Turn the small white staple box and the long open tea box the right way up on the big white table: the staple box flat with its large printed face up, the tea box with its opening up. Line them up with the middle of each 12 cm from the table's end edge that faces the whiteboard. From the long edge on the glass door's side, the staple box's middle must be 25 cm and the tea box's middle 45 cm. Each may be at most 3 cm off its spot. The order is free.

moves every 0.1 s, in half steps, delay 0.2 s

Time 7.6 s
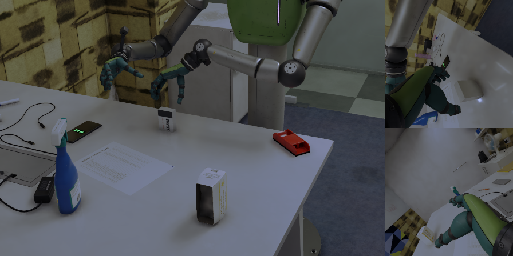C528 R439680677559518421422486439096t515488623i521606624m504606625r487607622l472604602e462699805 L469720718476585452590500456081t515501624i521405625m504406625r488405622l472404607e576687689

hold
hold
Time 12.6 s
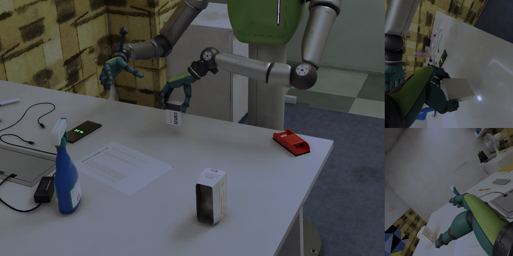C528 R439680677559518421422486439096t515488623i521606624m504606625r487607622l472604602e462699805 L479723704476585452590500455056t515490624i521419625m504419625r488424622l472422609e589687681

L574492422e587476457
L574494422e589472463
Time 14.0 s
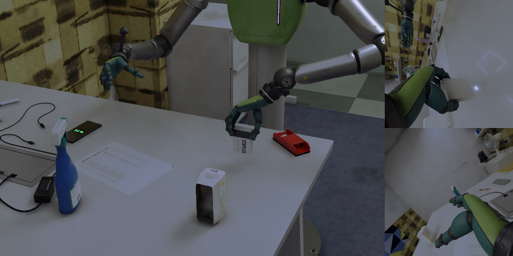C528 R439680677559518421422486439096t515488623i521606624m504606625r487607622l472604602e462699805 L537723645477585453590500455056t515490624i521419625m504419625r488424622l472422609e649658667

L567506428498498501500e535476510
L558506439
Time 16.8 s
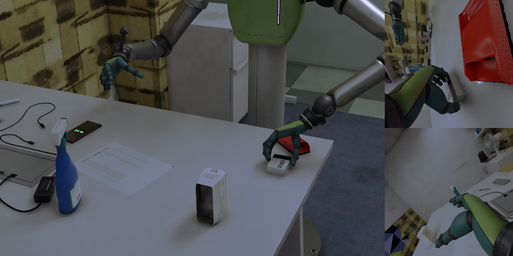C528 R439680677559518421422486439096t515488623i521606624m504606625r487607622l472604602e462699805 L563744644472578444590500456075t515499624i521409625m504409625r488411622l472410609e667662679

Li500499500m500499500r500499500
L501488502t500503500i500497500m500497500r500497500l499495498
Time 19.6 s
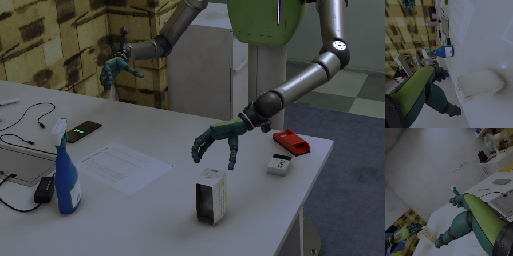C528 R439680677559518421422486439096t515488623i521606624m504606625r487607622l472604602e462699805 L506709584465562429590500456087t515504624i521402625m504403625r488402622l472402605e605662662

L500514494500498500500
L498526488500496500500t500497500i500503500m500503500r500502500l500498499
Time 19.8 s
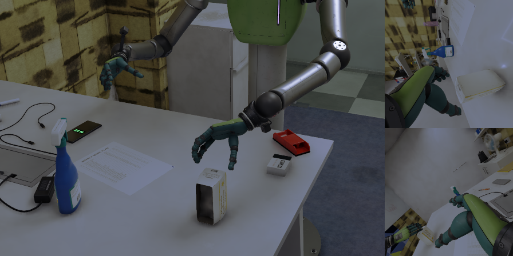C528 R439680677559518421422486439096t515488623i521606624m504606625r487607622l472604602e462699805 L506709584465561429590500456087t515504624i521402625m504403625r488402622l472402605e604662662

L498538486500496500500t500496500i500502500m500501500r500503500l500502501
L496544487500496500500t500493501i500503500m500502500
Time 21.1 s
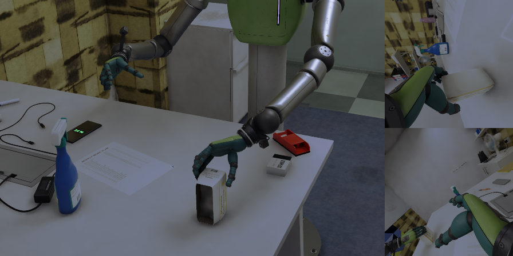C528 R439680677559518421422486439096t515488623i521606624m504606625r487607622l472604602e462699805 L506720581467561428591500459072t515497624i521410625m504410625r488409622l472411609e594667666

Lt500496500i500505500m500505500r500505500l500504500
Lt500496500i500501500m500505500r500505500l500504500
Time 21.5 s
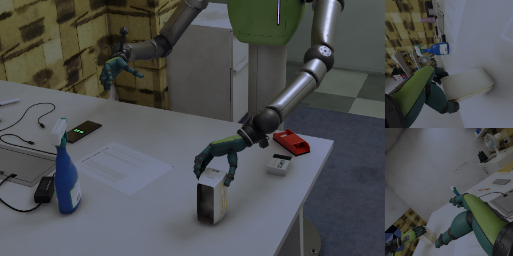C528 R439680677559518421422486439096t515488623i521606624m504606625r487607622l472604602e462699805 L506720581467561428591500459064t515494624i521415625m504415625r488415622l473417610e594667666

Lt500493500
Li500503500m500501500l500501500
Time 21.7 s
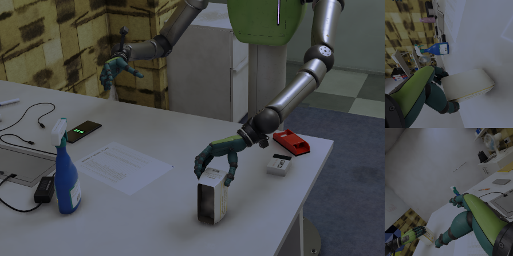C528 R439680677559518421422486439096t515488623i521606624m504606625r487607622l472604602e462699805 L506720581467561428591500459063t515493624i521415625m504415625r488416622l473417609e594667666

Li500504500m500502500
Lr500501500
hold
L500498500
L500488500
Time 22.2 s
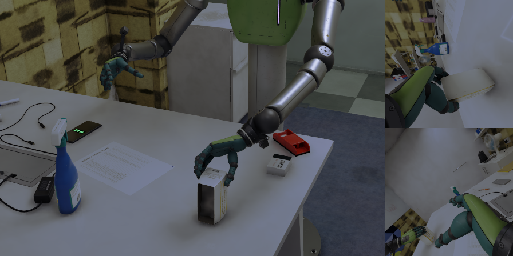C528 R439680677559518421422486439096t515488623i521606624m504606625r487607622l472604602e462699805 L506720581467561428591500459063t515493624i521415625m504415625r488415622l473418609e594667666

L502476499
L507466502
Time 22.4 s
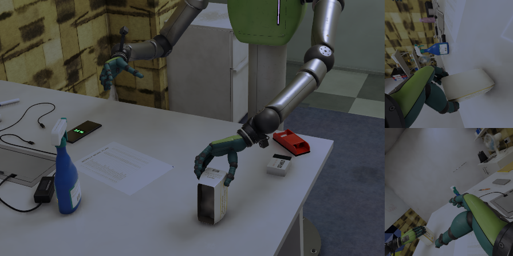C528 R439680677559518421422486439096t515488623i521606624m504606625r487607622l472604602e462699805 L506719581467562428591500458063t516493624i521415625m504415625r488415622l473419609e594666666

L513462506
L515468508e543482484
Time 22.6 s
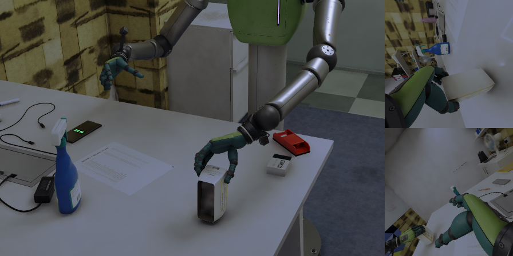C528 R439680677559518421422486439096t515488623i521606624m504606625r487607622l472604602e462699805 L506716581467561428591500459063t516493624i521415625m504415625r488415622l473419609e598665665

L513478506
L508490504
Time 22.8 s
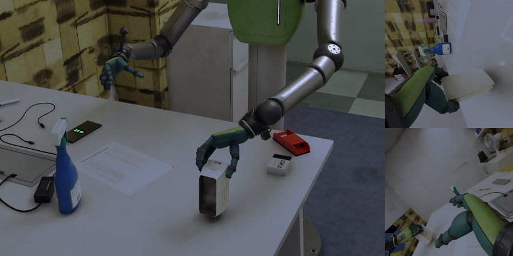C528 R439680677559518421422486439096t515488623i521606624m504606625r487607622l472604602e462699805 L508712582467561428591500459063t516493624i521415625m504415625r488415622l473419609e603664663

hold
Lt498494500
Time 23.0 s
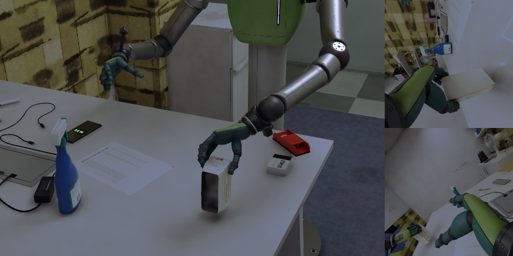C528 R439680677559518421422486439096t515488623i521606624m504606625r487607622l472604602e462699805 L509711582467562428591500459063t516493624i521415625m504415625r488415622l473419609e605663662

hold
L504500499
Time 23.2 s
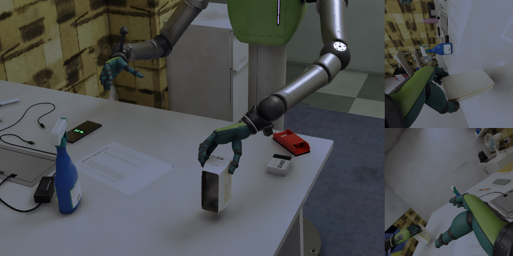C528 R439680677559518421422486439096t515488623i521606624m504606625r487607622l472604602e462699805 L509711582467562428591500459063t516493624i521415625m504415625r488415622l473419609e605663662

L518500490
L538498480
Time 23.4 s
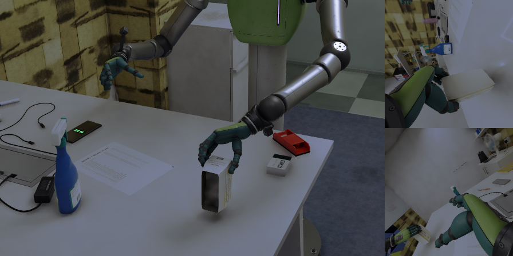C528 R439680677559518421422486439096t515488623i521606624m504606625r487607622l472604602e462699805 L509711582467562428591500459063t515493624i521416625m504415625r488415622l473419609e605663662

L560498470
L571500465
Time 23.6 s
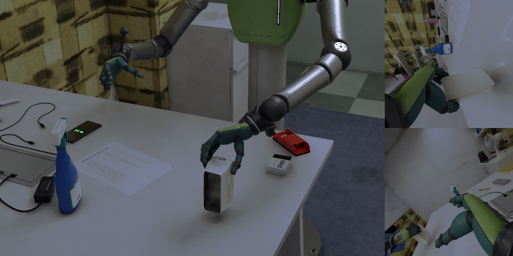C528 R439680677559518421422486439096t515488623i521606624m504606625r487607622l472604602e462699805 L513711580467562428591500459063t515493624i521416625m504415625r488415622l473419609e607663662

L569506465
L554512472
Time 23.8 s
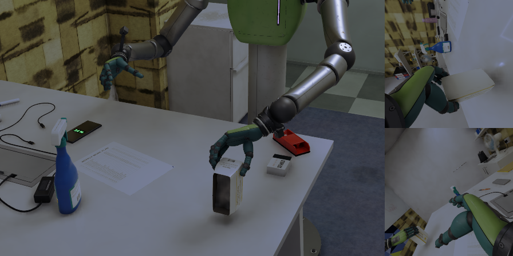C528 R439680677559518421422486439096t515488623i521606624m504606625r487607622l472604602e462699805 L521711576467562428591500459063t515493624i521416625m504415625r488415622l473419609e610664662

L532526483
L514540491
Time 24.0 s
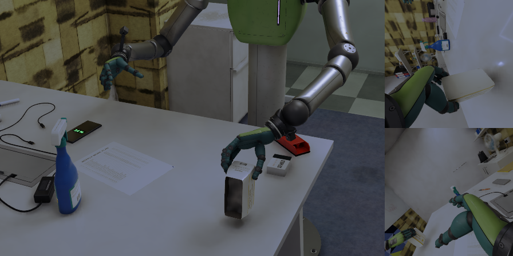C528 R439680677559518421422486439096t515488623i521606624m504606625r487607622l472604602e462699805 L527712573467562428591500458063t515493624i521416625m504415625r488415622l473419609e612665662

L503540497
L500526500
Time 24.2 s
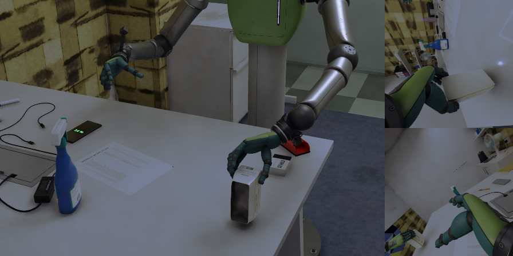C528 R439680677559518421422486439096t515488623i521606624m504606625r487607622l472604602e462699805 L529717572467562429591501458063t515493624i521416625m504415625r488415622l473419609e610666663

L504516507499498498500
L507510515e527504500
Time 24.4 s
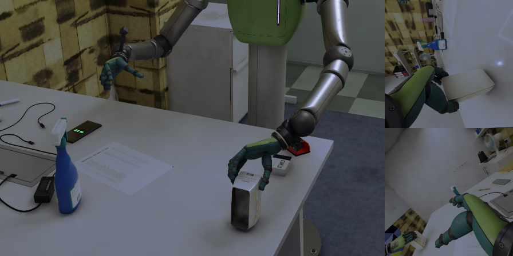C528 R439680677559518421422486439096t515488623i521606624m504606625r487607622l472604602e462699805 L529720572467562428591500458063t515493624i521416625m504415625r488415622l473419609e608667664

L511504522502500499500t501493500
L513502527
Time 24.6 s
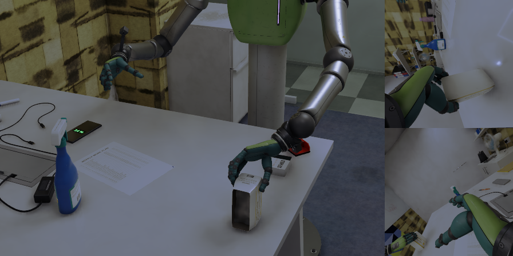C528 R439680677559518421422486439096t515488623i521606624m504606625r487607622l472604602e462699805 L529721574468562428591500459062t513493624i521416625m504415625r488415622l473419609e611668664

L515502535504500499500
L520504542t504494500i500503500r500501500
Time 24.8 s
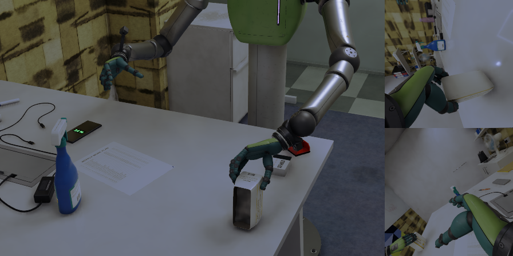C528 R439680677559518421422486439096t515488623i521606624m504606625r487607622l472604602e462699805 L531720576468562428591500459062t513493624i521416625m504415625r488415622l473419609e616669664

L522510550505500496500
L527516557505500496500
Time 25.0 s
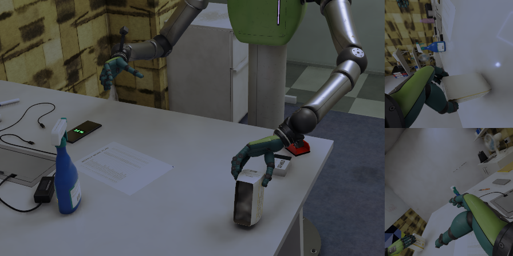C528 R439680677559518421422486439096t515488623i521606624m504606625r487607622l472604602e462699805 L533720581468563429591500459062t513493624i521416625m504415625r488415622l473419609e623669665

L527524559506500498500e560500510
L526534555506500498500e550502511
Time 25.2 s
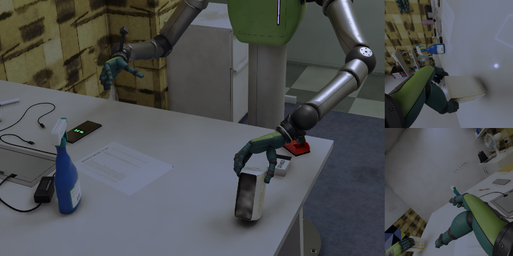C528 R439680677559518421422486439096t515488623i521606624m504606625r487607622l472604602e462699805 L535722587469565430591499459062t515493624i521416625m504415625r488415622l473419609e630669665

L524542549506502498500e538508513
L520546544506502498500
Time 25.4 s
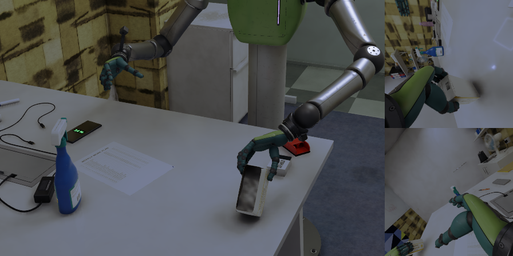C528 R439680677559518421422486439096t515488623i521606624m504606625r487607622l472604602e462699805 L538725593470566431591499459062t516493624i521415625m504415625r488415622l473418609e636669667

L516548537506500498500t499494500r500501500
L512548532506500498500
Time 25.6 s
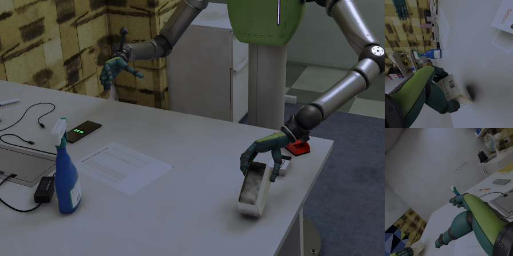C528 R439680677559518421422486439096t515488623i521606624m504606625r487607622l472604602e462699805 L541730598470568433591500459062t516493624i521415625m504415625r488415622l473418609e639670668

L511544522
L509538514504500499500
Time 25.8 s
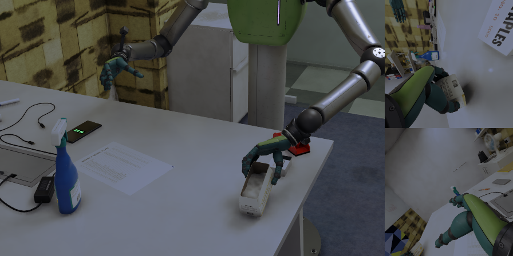C528 R439680677559518421422486439096t515488623i521606624m504606625r487607622l472604602e462699805 L542736602470569434591500459062t516493624i521416625m504415625r488416622l473418609e640672670

L506534511
L502526508t499495500i500502500l500499500
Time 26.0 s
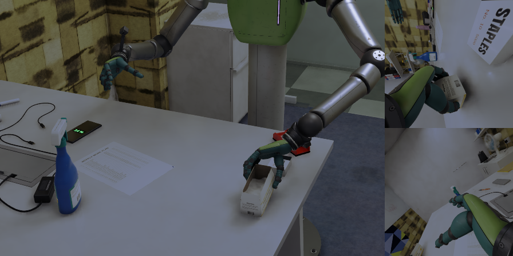C528 R439680677559518421422486439096t515488623i521606624m504606625r487607622l472604602e462699805 L543740603471570435591500459062t516493624i521416625m504415625r488415622l473418609e640675672

L502514506t500498500i500501500m500501500l500499500
L501506504t501501500i500499500m500499500r500499500
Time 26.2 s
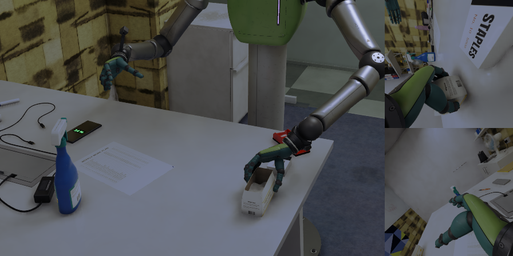C528 R439680677559518421422486439096t515488623i521606624m504606625r487607622l472604602e462699805 L543743604470570435591500459062t515493624i521416625m504415625r487415622l473418609e639677673

L501502502t502501500i500498500m500498500l500499500
L500498500t502502500i500498500m500497500r500497500l500498500
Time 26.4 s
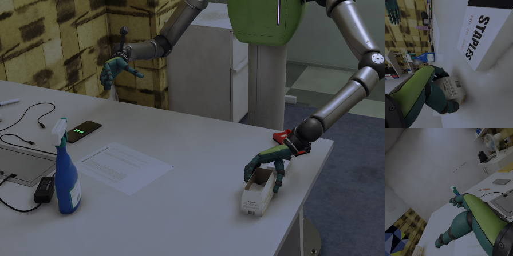C528 R439680677559518421422486439096t515488623i521606624m504606625r487607622l472604602e462699805 L543743605471570435591500459064t514494624i521415625m504415625r487415622l473417609e640677673

Lt501503500i500497500m500497500r500497500l500497500
Lt500505500i500494500m500494500r500493500l500496500
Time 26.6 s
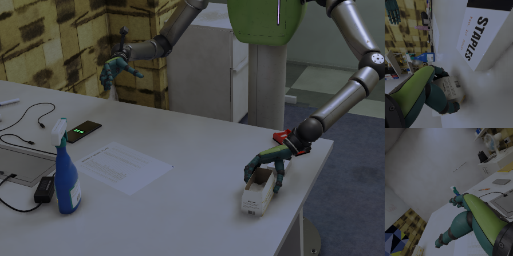C528 R439680677559518421422486439096t515488623i521606624m504606625r487607622l472604602e462699805 L543743605471570435591500459066t516494624i521414625m504413625r487414622l473416609e640677673

Lt499510500i500489500m500490500r500489500l500490498
Lt499508500
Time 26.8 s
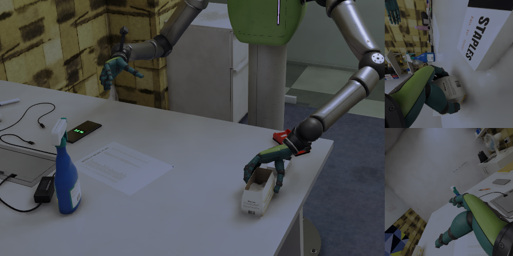C528 R439680677559518421422486439096t515488623i521606624m504606625r487607622l472604602e462699805 L543743605471570435591500459070t516497624i521411625m504411625r487411622l472413609e640677673

Ll500492497
L500496500m500498500r500498500l500494498
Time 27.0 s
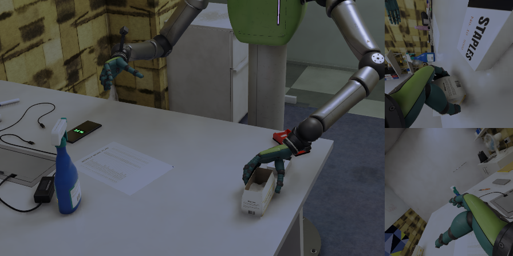C528 R439680677559518421422486439096t515488623i521606624m504606625r487607622l472604602e462699805 L543743605471570435591500459084t515503624i521404626m504404625r487403622l472407608e640677673

L501480504t500506500i500494500m500493500r500493500l499492496
L504458507t500508499i500492499m500491500r500492500l499492496e522462484
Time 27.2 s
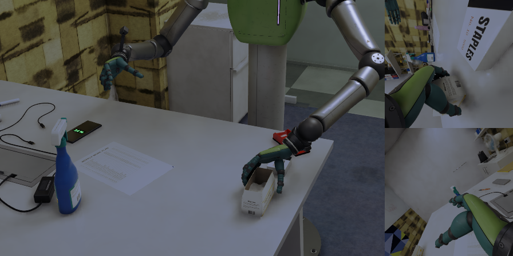C528 R439680677559518421422486439096t515488623i521606624m504606625r487607622l472604602e462699805 L543743605471570435591500459087t515505624i521402625m504403625r487402622l472403606e640676673

L506430513r500493500
L509414520l500496498
